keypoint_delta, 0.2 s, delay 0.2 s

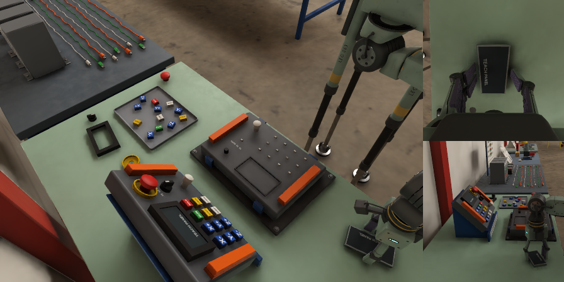R 366 693 239, -1 100 0, -49 0 -87, 70. Base. Camera 716, -3 77 63, 100 3 0

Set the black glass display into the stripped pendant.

R500500500492500485508500515
